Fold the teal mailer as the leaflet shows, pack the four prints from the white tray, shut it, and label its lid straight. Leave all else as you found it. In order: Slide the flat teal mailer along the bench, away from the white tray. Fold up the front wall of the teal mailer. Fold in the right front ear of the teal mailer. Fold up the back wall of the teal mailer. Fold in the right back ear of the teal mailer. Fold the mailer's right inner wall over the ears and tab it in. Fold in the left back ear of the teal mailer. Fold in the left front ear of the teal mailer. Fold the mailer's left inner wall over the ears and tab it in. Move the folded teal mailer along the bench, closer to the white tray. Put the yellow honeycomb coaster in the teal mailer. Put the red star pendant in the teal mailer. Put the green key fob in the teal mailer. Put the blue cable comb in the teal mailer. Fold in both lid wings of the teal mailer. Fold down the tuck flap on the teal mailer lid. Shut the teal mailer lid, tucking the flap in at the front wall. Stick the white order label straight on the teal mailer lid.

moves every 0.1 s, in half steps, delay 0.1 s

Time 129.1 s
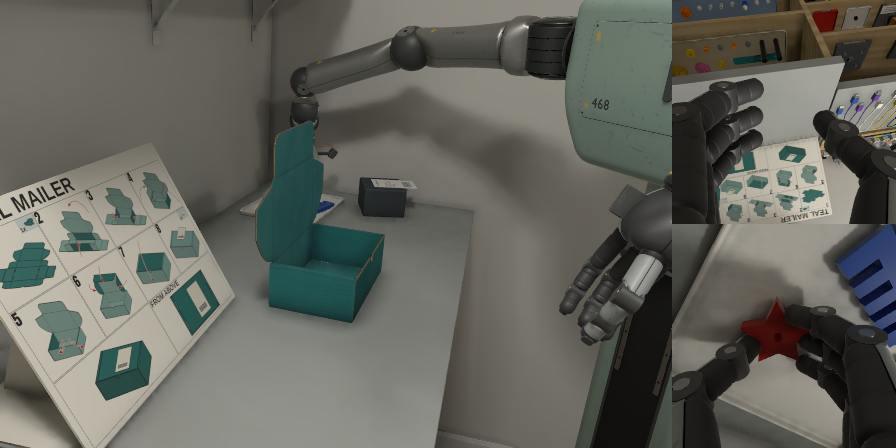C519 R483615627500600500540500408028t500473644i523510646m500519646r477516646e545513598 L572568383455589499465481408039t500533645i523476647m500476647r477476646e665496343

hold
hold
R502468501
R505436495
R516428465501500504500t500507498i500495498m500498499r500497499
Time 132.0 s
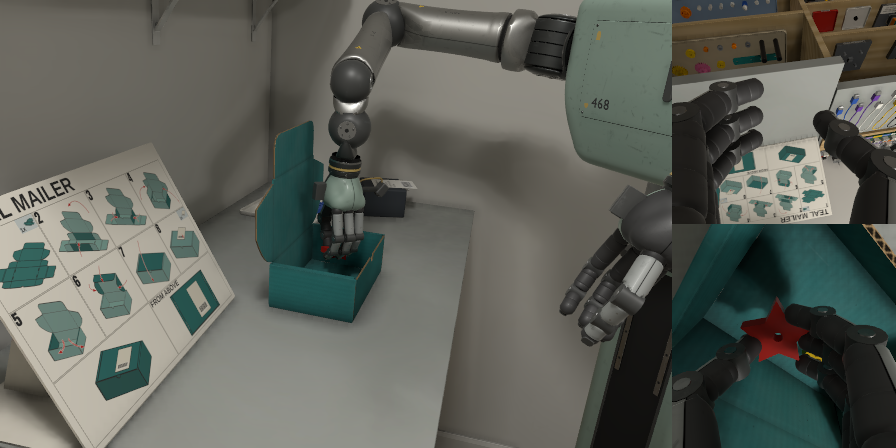C519 R507608508495600501550504413028t500473645i523510647m500519646r477516646e527503571 L572568383455589499465481408039t500533645i523476647m500476647r477476646e665496343

R501540502t500509498
R502520501t500507499i500495498m500498500r500497499
hold
R501502502500500500500t500508498
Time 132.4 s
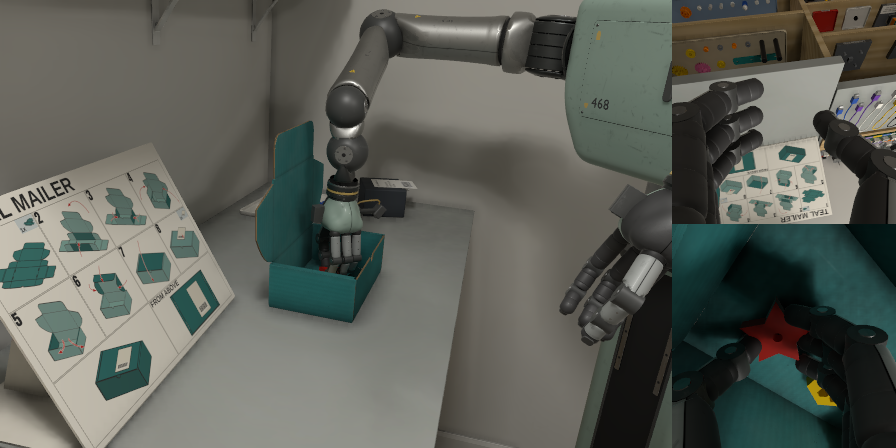C519 R507615508495600501550504413028t500473645i523509646m500518646r477516646e526506570 L572568383455589499465482408039t500533645i523476647m500476647r477476646e665496343

Rt500510497i500495499m500497499r500496499
R501500502t500511497
hold
hold
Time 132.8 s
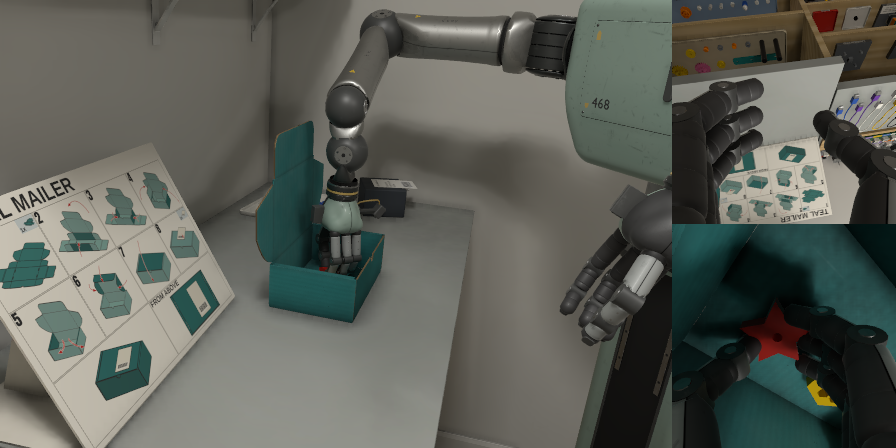C519 R507615508495600501550503413028t500473645i523509646m500518646r477516646e526506570 L572568383455589499465482408039t500533645i523476647m500476647r477476646e665496343

R501500502r500495498
Rr500496498
Rt500505499i500497499m500499500r500498499
Rt500499500i500499500m500501500r500501500
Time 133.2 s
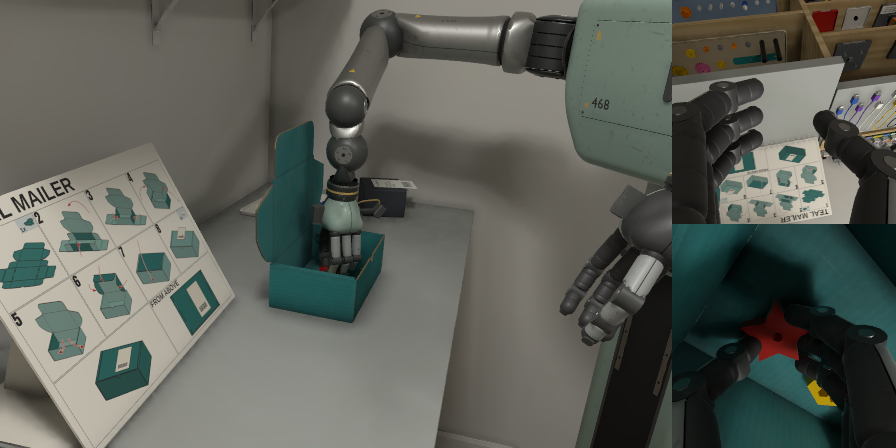C519 R507615508495600501550503413028t500473645i523509646m500518646r477516646e526506570 L572568383455589499465482408039t500533645i523476647m500476647r477476646e665496343

Ri500501500
Rt500499500m500501500r500501500
Ri500502500m500501500r500502500
Rt500499500i500503500m500502500r500502500
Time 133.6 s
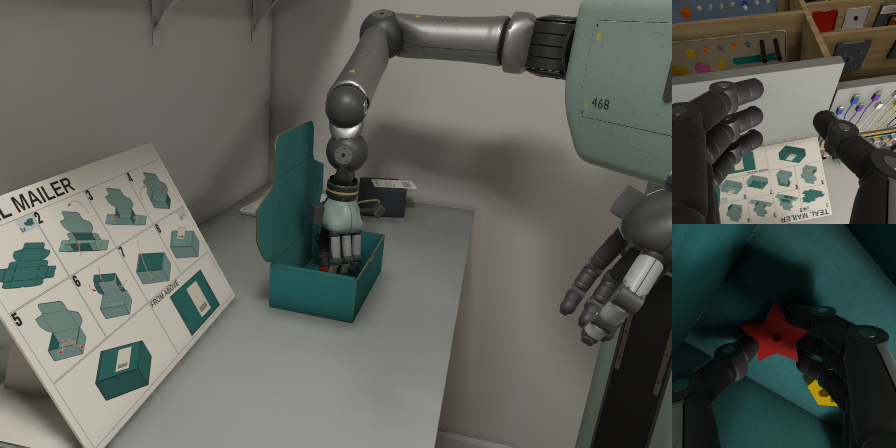C519 R507615508495600501550503413031t500471645i523510646m500520646r477517646e526506570 L572568383455589499465482408039t500533645i523476647m500476647r477476646e665496343

Rt500495499i500508500m500507500r500506500
Rt500493499i500514500m500509500r500510500
Rt500495500i500518501m500510501
Rt500498500i500521500m500509500
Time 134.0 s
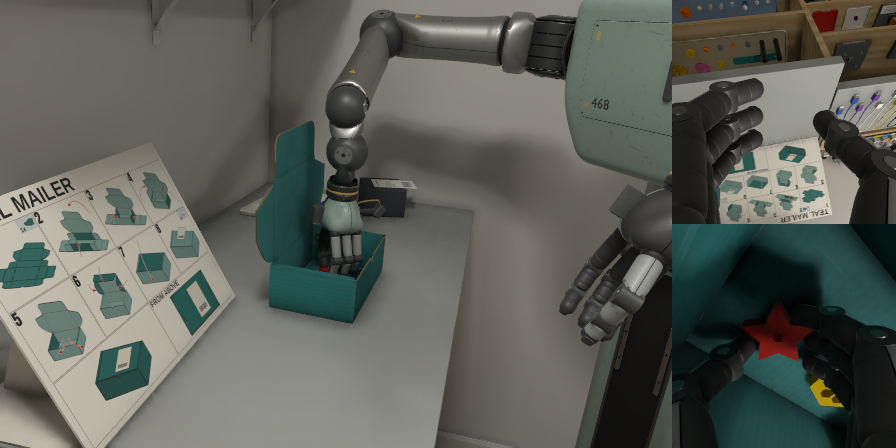C519 R507615508495600501550504413043t500466645i523520645m500526646r477525646e526506570 L572568383455589499465481408039t500533645i523476647m500476647r477476646e665496343

Rt500501500i500518500
Rt500503500i500515500m500505500
R502478501t500504500i500509501m500500501
R502444501t500504500m500497500
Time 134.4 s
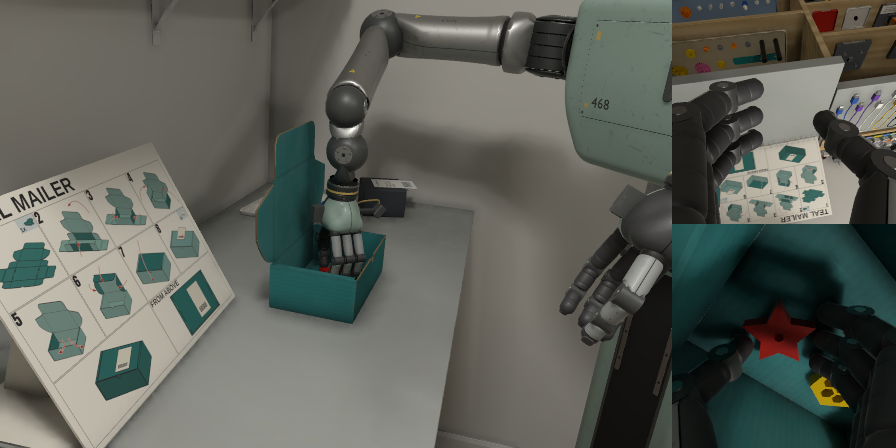C519 R507613508495600501550503413047t500467645i523537646m500532646r477527646e526505570 L572568383455589499465482408039t500533645i523476647m500476647r477476646e665496343

R506416502i500495501m500496500
R514402504i500491500
R522412527501498502500i500491500e521458537
R529440564503494505500i500494500e536462557
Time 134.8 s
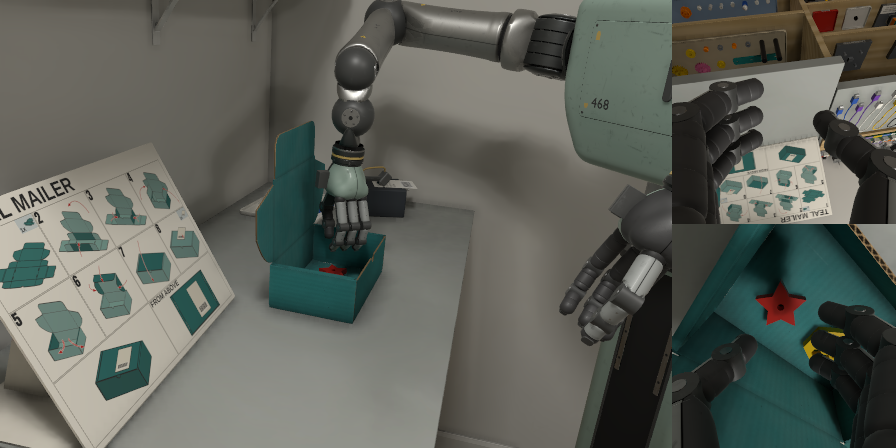C519 R509594510494600501550504414042t500470645i523531646m500529646r477527646e530497577 L572568383455589499465482408039t500533645i523476647m500476647r477476646e665496343

R531466593504492507500e552480578
R531492608504492509500e565510590
R530506612503490511500e579532598
R530508613503490511500e595546600
